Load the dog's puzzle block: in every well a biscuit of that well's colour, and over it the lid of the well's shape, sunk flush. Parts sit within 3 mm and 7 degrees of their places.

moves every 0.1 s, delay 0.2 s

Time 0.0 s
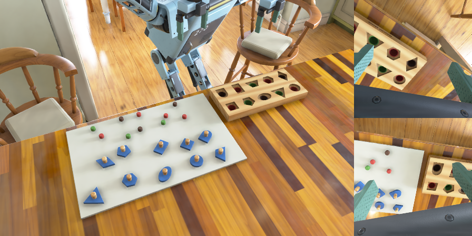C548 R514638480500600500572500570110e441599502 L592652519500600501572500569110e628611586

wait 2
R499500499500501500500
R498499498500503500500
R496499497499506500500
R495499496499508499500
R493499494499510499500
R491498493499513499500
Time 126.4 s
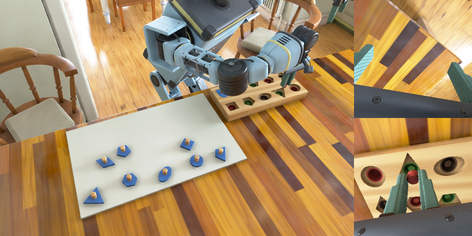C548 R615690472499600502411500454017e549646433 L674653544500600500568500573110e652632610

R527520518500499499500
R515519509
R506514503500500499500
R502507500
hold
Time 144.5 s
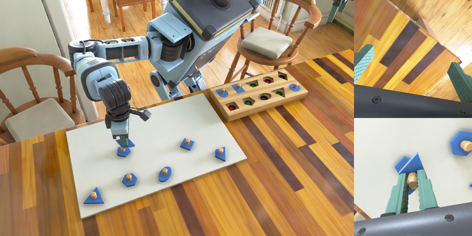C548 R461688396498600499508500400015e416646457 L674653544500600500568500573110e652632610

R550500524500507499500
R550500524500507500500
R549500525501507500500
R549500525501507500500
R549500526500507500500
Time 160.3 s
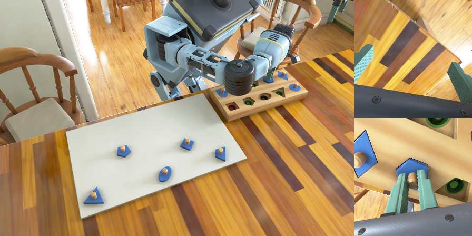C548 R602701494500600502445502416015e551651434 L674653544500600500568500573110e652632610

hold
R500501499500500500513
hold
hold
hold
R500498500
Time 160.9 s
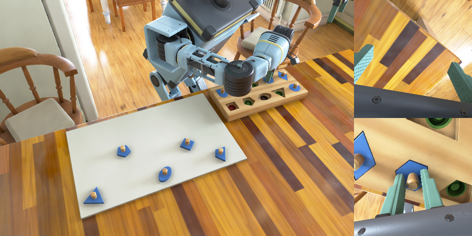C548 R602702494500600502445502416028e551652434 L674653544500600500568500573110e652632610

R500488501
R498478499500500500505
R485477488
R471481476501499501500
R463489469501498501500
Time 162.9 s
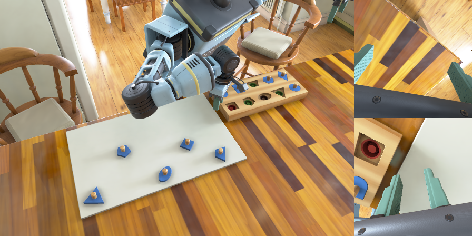C548 R535692437500600502457502410033e460655414 L674653544500600500568500573110e652632610

R460500466500497500500
R460500466499497501500
R460500466499497500500
R459500466500498500500
R459501466500498500500e475501523
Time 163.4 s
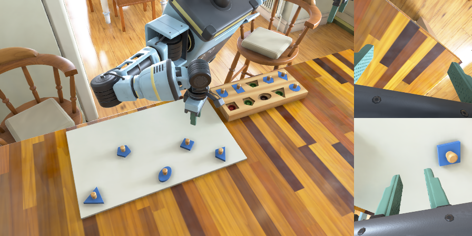C548 R515692420499600502461501408033e440656425 L674653544500600500568500573110e652632610

R460501466499497500500e481502520
R460500465499497500500e485501517
R459500465500497501500e489500513
R459500466e492500510
R460500466499498500500e494502507
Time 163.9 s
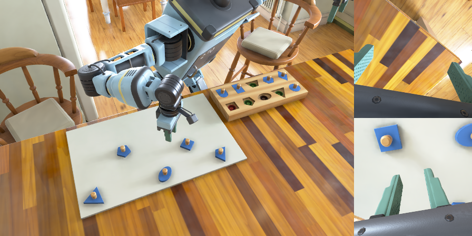C548 R490692399499600501465501406033e426656439 L674653544500600500568500573110e652632610

R460500466499497500500
R460500465499497500500
R459501465499497500500
R460500465499497500500
R460500465
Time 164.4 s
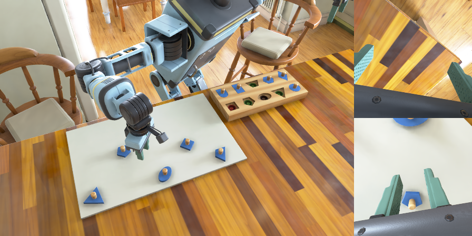C548 R470692382499600501469501405033e425656441 L674653544500600500568500573110e652632610

R461500464499498501500
R461501464499497501500e515502483
R462502465499497501500
R466506469499497500500
R473510474499497500500
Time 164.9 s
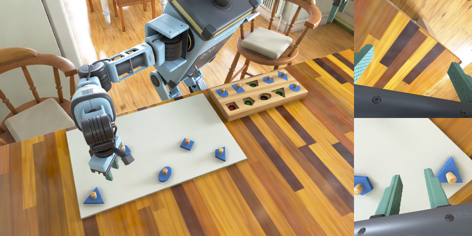C548 R445692361499600501474501403033e431656433 L674654544500600500568500573110e652632610

R484512483
R494510492499499501500
R498506497499499501500
hold
hold
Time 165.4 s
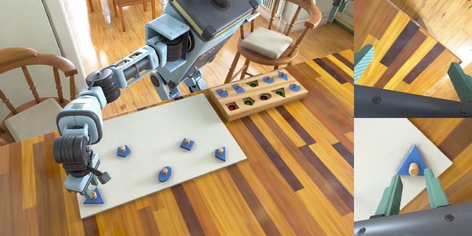C548 R434698352499600501478501403033e437656428 L674653544500600500568500573110e652632610

hold
hold
R501508500
R501517501
R500519501
R501515500
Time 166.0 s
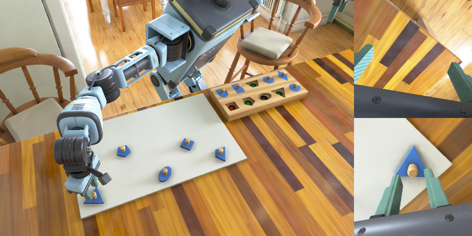C548 R434700352499600500478500402033e436656429 L674653544500600500568500573110e652632610

R501511499
R500506500
R500503500
hold
R500500500
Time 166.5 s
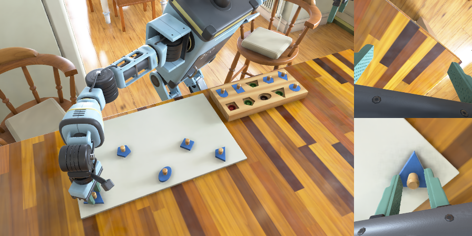C548 R434707352499600501478500402033e436657429 L674653544500600500568500573110e652632610

R500500500500500500476
hold
hold
hold
R500498500
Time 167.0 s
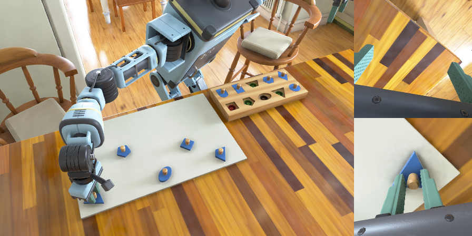C548 R434707352499600501478500402016e436657429 L674653544500600500568500573110e652632610

R500493500500500500493
R501485501
R504474503500501500500
R510466507500502500500
R522468516500503500500
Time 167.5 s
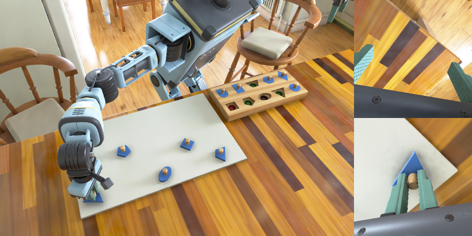C548 R435702352499600500478500402015e436656429 L674653544500600500568500573110e652632610

R533475524500504500500
R541485529501505500500e486501513
R545494531501505500500e489504511
R546499531501505499500
R546501532501505499500
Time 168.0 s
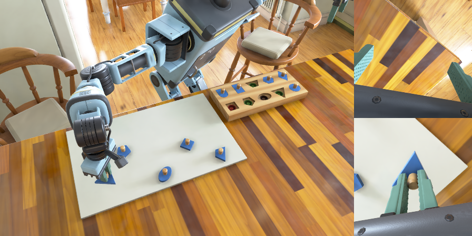C548 R451688363498600500471499404015e429656435 L674653544500600500568500573110e652632610

R546501532501504499500
R546501531501504499500
R547501531501505500500
R547501532501505500500
R546501532501505499500
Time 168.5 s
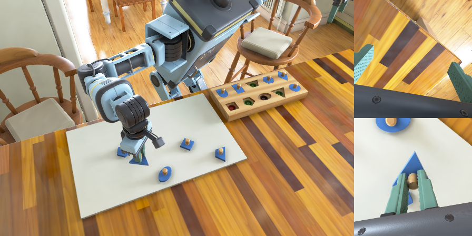C548 R473688379499600500464499407015e428655438 L674653544500600500568500573110e652632610

R546500531501505499500
R546500531501504500500
R546500531501504500500
R546500531501505500500
R546500531501505500500
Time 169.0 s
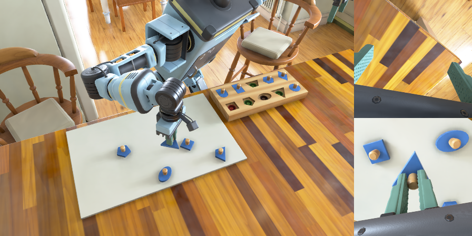C548 R500689398498600500455500411015e436655429 L674653544500600500568500573110e652632610

R545500531500505500500e531500477
R545500531500505499500e534497478 Le499497501
R545500531500505499500e538495478
R545500530501505500500
R545499530501504500500
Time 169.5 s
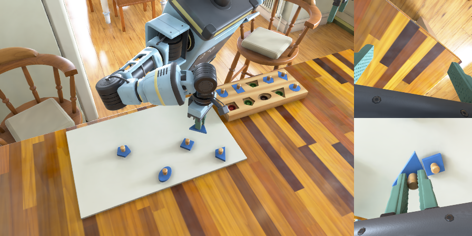C548 R525689415499600501446500416015e454655417 L674653544500600500568500573110e652632610

R545500531500504500500
R545500531500505500500
R545500530500505500500
R545500530500505499500
R545500530500505499500e553493499
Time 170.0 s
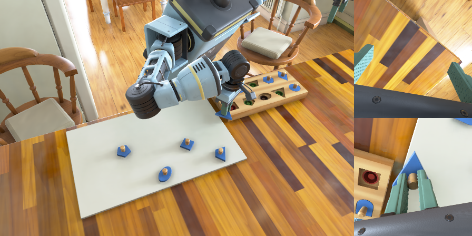C548 R547689431499600501440500420015e476654409 L674653544500600500568500573110e652632610

R545500531500505500500
R545500531500505500500e554487508
R545500531500505499500e550482512
R545499530500504499500e549487515
R545500530500504499500e549494518
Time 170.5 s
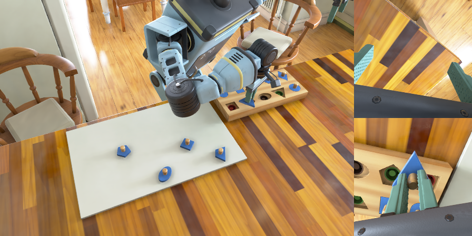C548 R575689450499600502432500427015e512648411 L674653544500600500568500573110e652632610

R545501530500505499500e549496522
R545502530500505499500e547497525
R544505529500505499500e542497526
R537512524500504499500e534503523
R528519518500504499500
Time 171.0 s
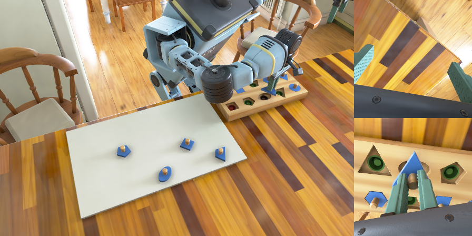C548 R599689467499600502426501433015e539645424 L674653544500600500568500573110e652632610

R516519510500504499500
R506514504
R501507500500501500500
hold
hold
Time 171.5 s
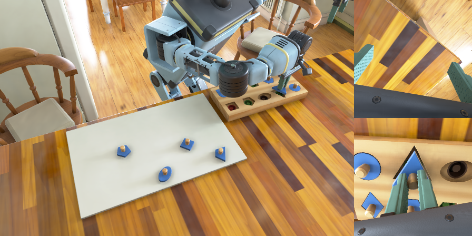C548 R610698474500600502422501438015e546649429 L674653544500600500568500573110e652632610

hold
R500503500
R500506499
R500508499
R500508499
R500508500
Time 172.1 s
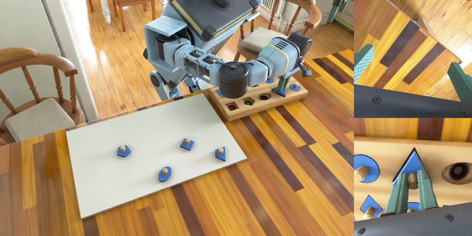C548 R610700473500600502422501438015e546650429 L674653544500600500568500573110e652632610

R500506500
R500504500
hold
R500501500
hold
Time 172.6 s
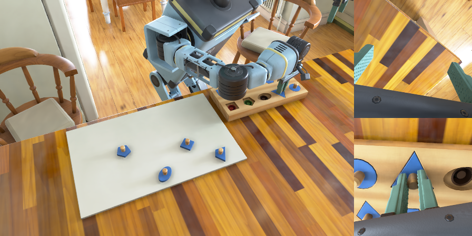C548 R610702473500600502422501438015e546651429 L674653544500600500568500573110e652632610

R500501500500500500513
hold
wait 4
R500498500
R500488500
R497478498500500500505
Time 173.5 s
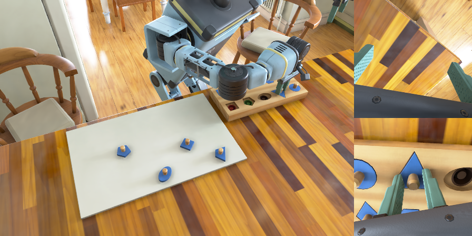C548 R610703473500600502422501438028e546651429 L674653544500600500568500573110e652632610

R484476488500498500500
R470480476500496500500
R460488468500495500500
R457496465500493500500
R457499465500492501500
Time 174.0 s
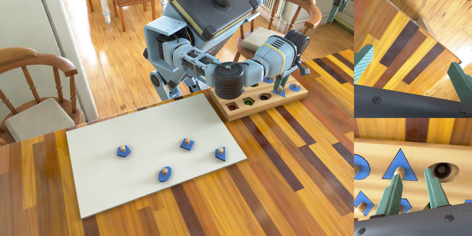C548 R601693466500600502424501435033e534647421 L674653544500600500568500573110e652632610

R457500465500492501500
R456500465500492501500e447503482
R456500465500492501500e446501486
R457500465500492501500
R457501465500492501500
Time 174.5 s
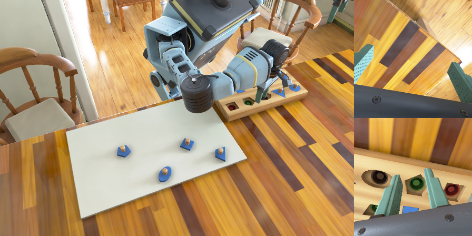C548 R577692446500600501435501424033e506649410 L674653544500600500568500573110e652632610

R457500465500492500500
R456501465500492500500
R457500465500492500500
R457500465500492501500
R457500465500492501500
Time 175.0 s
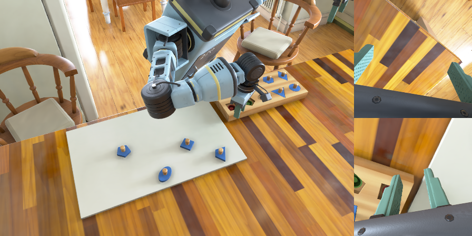C548 R553692427500600501447501415033e477653409 L674653544500600500568500573110e652632610

R457500465500492500500e456501514
R457500465500492500500
R457500465500492500500
R457501465500492500500
R458500465499492500500
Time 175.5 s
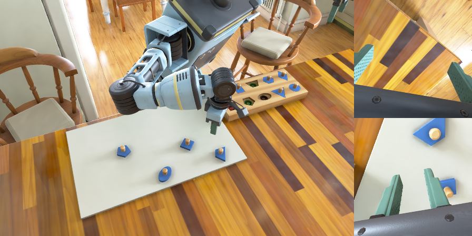C548 R530692407499600501460501408033e453655417 L674653544500600500568500573110e652632610

R457500465499492500500
R457500465500491500500
R457501464500491500500
R458503465499492500500
R463507469499492500500
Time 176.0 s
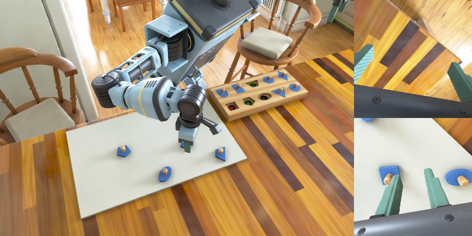C548 R508692390500600501473501404033e442656424 L674653544500600500568500573110e652632610

R470511475499492501500
R482513485499494501500
R492511493500496500500
R498506498500498500500
R500502500
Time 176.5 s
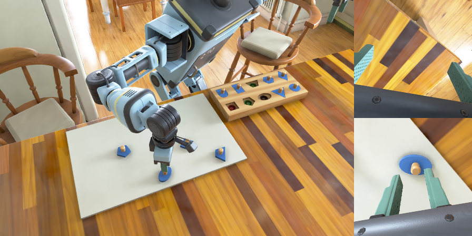C548 R490697375499600500488500401033e437657428 L674653544500600500568500573110e652632610

hold
R500500500
R500502500
R501509500
R501516501
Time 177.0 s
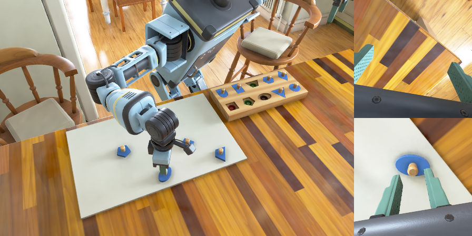C548 R490698374499600500489500401033e436657428 L674653544500600500568500573110e652632610

R500517500
R500515500
R500511500
R500507500
hold
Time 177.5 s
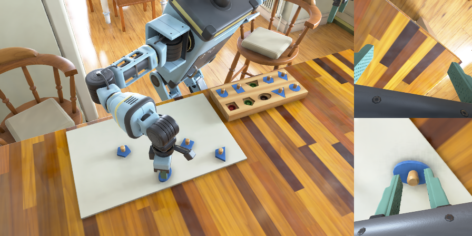C548 R490706374499600500489500401033e436657429 L674653544500600500568500573110e652632610

hold
R500500500500500500476
hold
hold
hold
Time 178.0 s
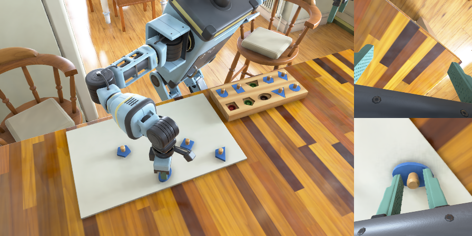C548 R490707374499600500489500401016e436657429 L674653544500600500568500573110e652632610

R500499500
R500493500
R501485500500500500493
R503474503500501500500
R508466508500503500500
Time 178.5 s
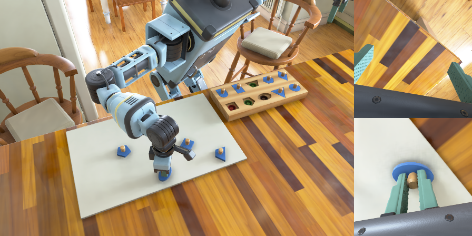C548 R490705374499600500489500401015e436657429 L674653544500600500568500573110e652632610

R519467517500505500500
R530474527500506500500
R536484532500507500500
R539493534501507500500
R540499535501507500500
